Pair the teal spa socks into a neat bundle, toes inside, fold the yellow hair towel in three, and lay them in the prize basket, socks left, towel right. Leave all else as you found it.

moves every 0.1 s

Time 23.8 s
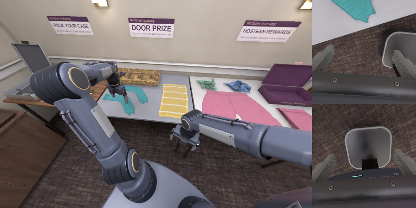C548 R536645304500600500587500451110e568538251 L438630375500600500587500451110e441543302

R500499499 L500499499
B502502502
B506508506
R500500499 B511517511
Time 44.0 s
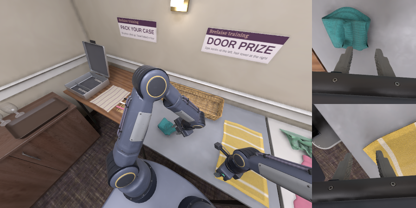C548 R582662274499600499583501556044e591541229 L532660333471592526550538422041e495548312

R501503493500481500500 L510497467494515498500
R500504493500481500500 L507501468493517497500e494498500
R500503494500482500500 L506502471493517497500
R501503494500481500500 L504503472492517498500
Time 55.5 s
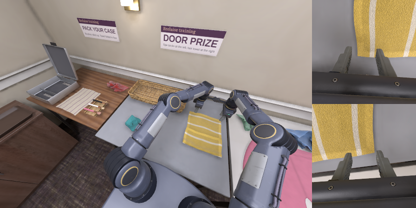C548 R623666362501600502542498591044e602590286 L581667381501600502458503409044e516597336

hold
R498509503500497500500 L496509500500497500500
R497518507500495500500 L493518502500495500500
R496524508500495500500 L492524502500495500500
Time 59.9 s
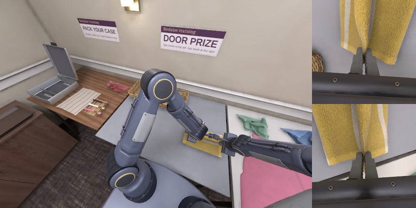C548 R602667313515590540533457584004e590545250 L558666329516590540467543416004e501551313

R494512489499500500500e516508498 L497509493501499500500
R498508493501500499500e535514486 L497508493502499500500
R500505495503500498500e531514486 L497508492502500499500
R498508494504500498500e525514492 L496510492502500499500
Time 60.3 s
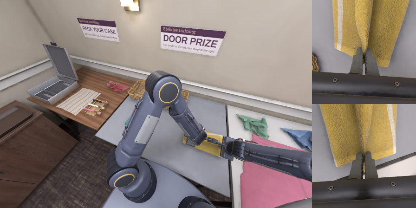C548 R601670310516590541532456584004e599549247 L557670327516590541468544416004e504552311

R496514491503500499500e527518496 L495515491503500499500
R497513493503500499524 L496513492503500499524
R498506497 L498507495
hold
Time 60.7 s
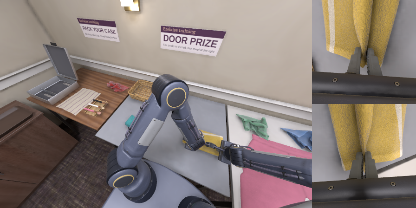C548 R600675307517588544532453582004e607555246 L556675324517588544468547418018e510554308

hold
hold
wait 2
L499499500
hold
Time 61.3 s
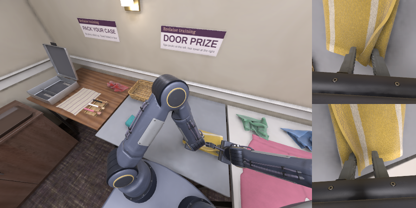C548 R600675307517588544532453582028e607555246 L556675324517588544468547418028e510554308

hold
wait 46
R495497490499500500500 L495498490499500500500
R491494480498500501526 L492495481498499500526
R492489480496503503500 L491488481495496500500
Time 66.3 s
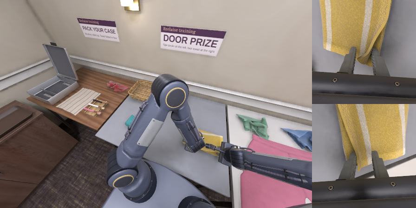C548 R599674305517589543532454583028e606553243 L555674321517589543468546417028e509553307

R496485485494507505500 L493484487492493500500
R498482494494510507500 L495483494491490499500
R499483499496513507500 L497485497492488498500
R500487500497515507500 L498487499492486497500
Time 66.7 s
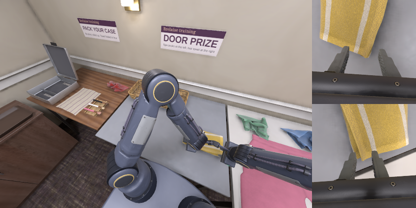C548 R598667300514593534547464580028e596545240 L553667317513593534481536409054e501549309

R499490498496516508500 L498490500492485497500
R499492499495517509500 L498492501491483497500
R499496499496517509500 L498496501491483497500
R500499500496518508500 L499498502492482497500
